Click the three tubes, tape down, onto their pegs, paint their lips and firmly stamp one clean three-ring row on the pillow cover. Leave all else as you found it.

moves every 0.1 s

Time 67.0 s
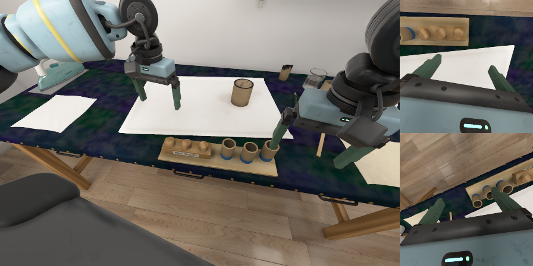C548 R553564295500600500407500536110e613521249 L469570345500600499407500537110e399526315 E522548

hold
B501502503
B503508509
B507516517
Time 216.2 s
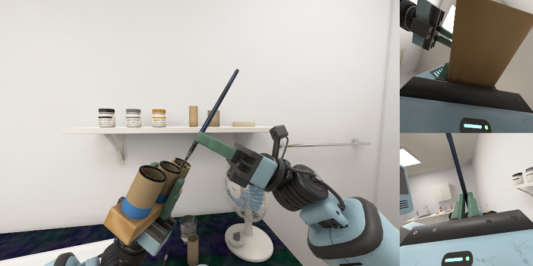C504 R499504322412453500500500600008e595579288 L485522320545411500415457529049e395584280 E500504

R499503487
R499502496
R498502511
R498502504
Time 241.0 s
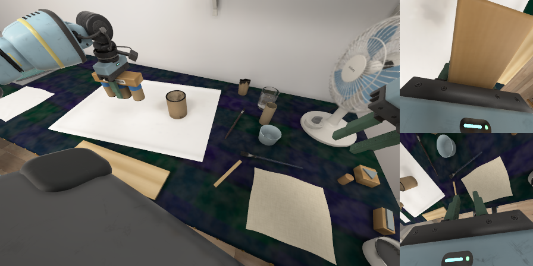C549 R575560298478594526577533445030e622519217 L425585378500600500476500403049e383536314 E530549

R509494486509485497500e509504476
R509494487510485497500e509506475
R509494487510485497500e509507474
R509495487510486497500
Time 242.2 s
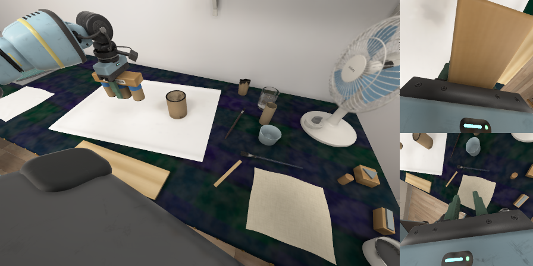C549 R585552280463580547593530522030e630530185 L425585378500600500476500403049e383536314 E530549

R508494485509485499500
R508494485509484499500
R508494486510484499500
R508494486509484499500
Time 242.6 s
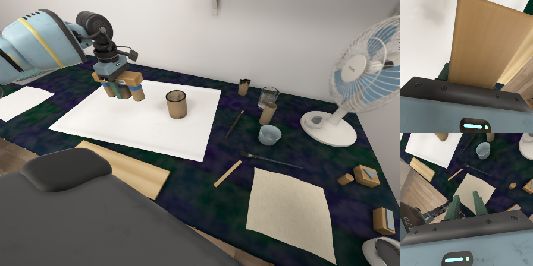C549 R589550274453574549586523546030e629534176 L425585378500600500476500403049e383536314 E530549

R508494485509484499500
R507495484509484499500
R508494484509484499500
R508494485509484499500
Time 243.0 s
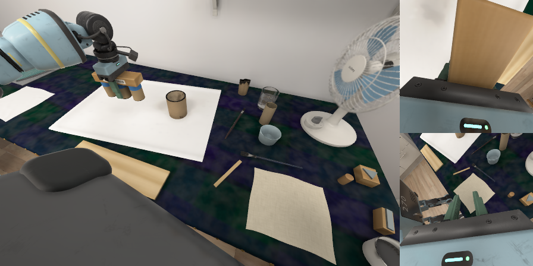C549 R592547267443568546572514568030e628536170 L425585378500600500476500403049e383536314 E530549

R507495485509484499500
R507495485509484499500
R507495486508486499500
R505496489506489500500
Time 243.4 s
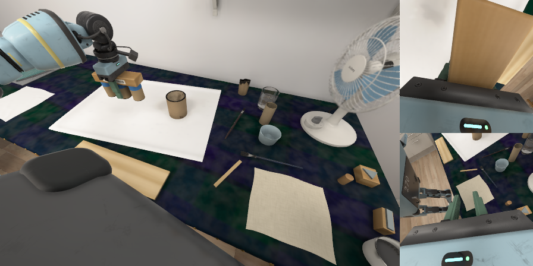C549 R595545261434563541555503583030e628537167 L425585378500600500476500403049e383536314 E530549

R503498494504494500500
hold
hold
hold
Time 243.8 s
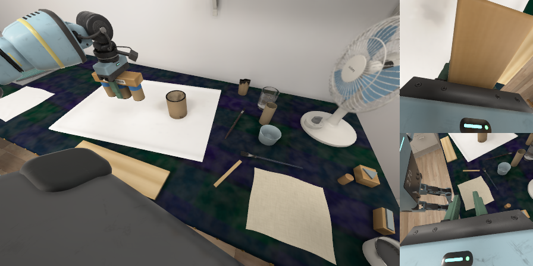C549 R596544260432562540551500586030e627538166 L425585378500600500476500403049e383536314 E530549

L500516500
L500533500
L500544500
L501545501501500499500
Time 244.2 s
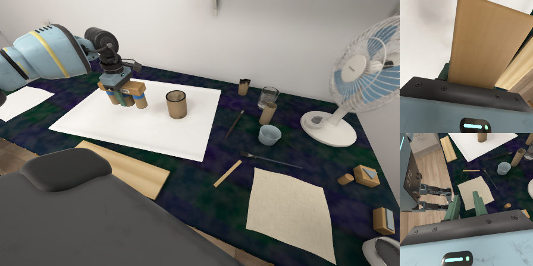C549 R596544260432562540551500586030e627538166 L426597378500600499476499403049e383539314 E530549

L502542501
L501537502
L500529501501500500500
L500521500
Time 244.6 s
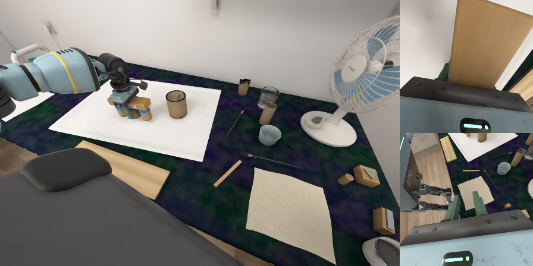C549 R596544260432562540551500586030e627538166 L426614379501600500476501403049e384543315 E530549

L499514498500500500500
L497510496498500501500
L497509496498500502500
L497509496498500502500
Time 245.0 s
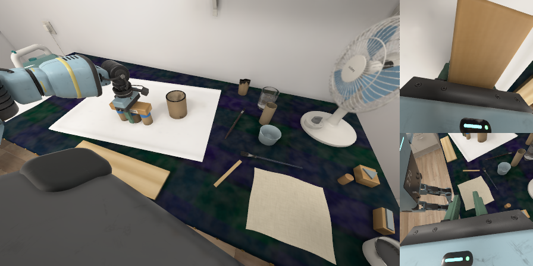C549 R596544260432562540551500586030e627538167 L425618378500600499476499403049e384544316 E530549

hold
L497509496
hold
hold
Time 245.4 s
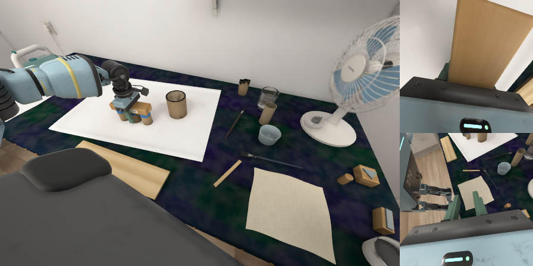C549 R596544260432562540551500586030e627538167 L425619378500600499476499403049e384545316 E530549

L497511495
L496513494497500502500
L496513495
L496513495
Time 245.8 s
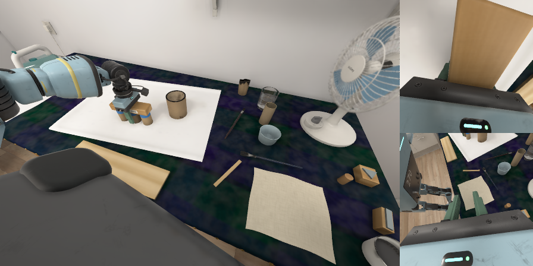C549 R596544260432562540551500586030e627538167 L425619378500600499476499403049e384545316 E530549

hold
hold
R499500501500500500540 L498504498499500501500
R499500501500500500540 L500494500500500500500
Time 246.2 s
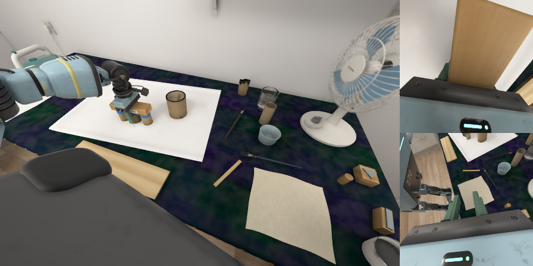C549 R596544260432562540551500586035e627538167 L425618378500600499476499403049e384544316 E530549

R499500501500500500539 L500481500e498492499
L501462501
R501500499 L501451499
L503448498500500499500
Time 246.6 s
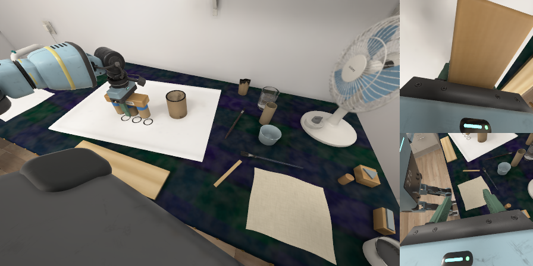C549 R596544260432562540551500586074e627538166 L425605378500600499476499403049e383541314 E530549

L512449493499501496500
L523454486497501492500
L534464478495502489500
L542475473494502486500
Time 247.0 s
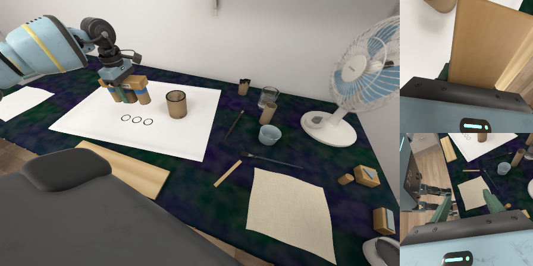C549 R596544260432562540551500586074e627538166 L434586373510599496475498403049e382538313 E530549

Re500501500 L547482470494502484500e499496499
Re500496500 L548484469494503484500e499498499
Re500497499 L549484468493503483500e501498500
L549486468493503483500
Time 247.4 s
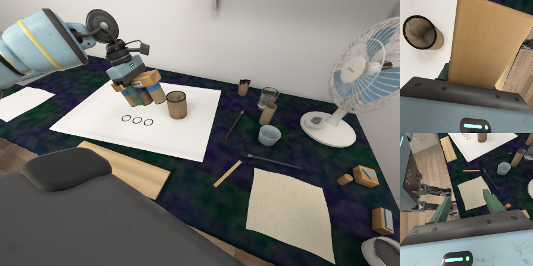C549 R596545260432562540551499586074e627538166 L455579359532594486470496405049e382538313 E530549

L549485468493502483500
R498499501 L549484468493502483500
R490496508502500504500 L548483468493503484500
R480493515504500508500 L548483468493503484500
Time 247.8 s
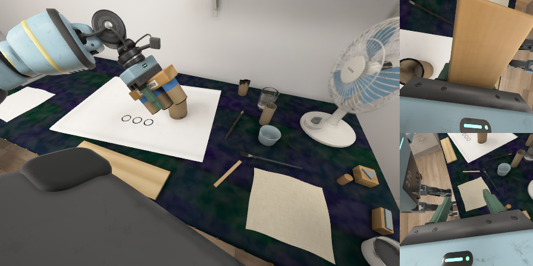C549 R594545261431560541551500586074e628538167 L475573346553582476466494406049e384538315 E530549

R475492520506500511500 L549484468493502483500e507499507
R473491521507500512500 L548483469494502483500e509498507
R473491521507500511500e503500512 L547482469494502483500e511501509
R473491521507500511500e503499513 L547482469493503483500e514503511
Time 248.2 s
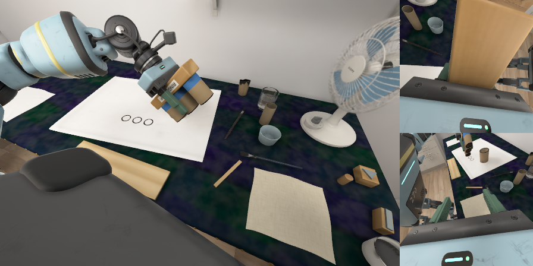C549 R583541270422544545550500586074e629539172 L496565332569564467461494408049e388538318 E530549

R473490521507500512500e503501514 L547483469493503483500e517504512
R473490521506500512500 L547483469493502483500
R474490520507500512500 L547482469494502483500
R474490520507500512500 L547482469494502484500
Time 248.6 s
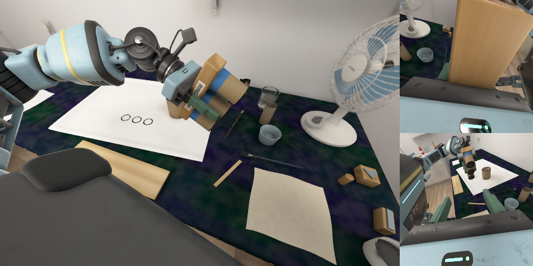C549 R571535279416525548550500587074e630539179 L515557318580542458456495410049e396539324 E530549

R474491521507500511500 L547482469493502484500
R474490521507500511500 L546482469493502483500e534514515
R476491519506500511500 L546482470493502483500
R479492516505500510500 L544482471494502484500
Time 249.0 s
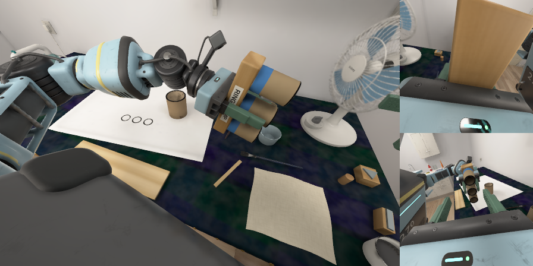C549 R560531288413506550550500587074e630544189 L535549305586518452452498413049e411545330 E530549

R488495510503500506500 L539485474494502486500
R496498503 L532488479495501488500
L519493488497500493500
hold
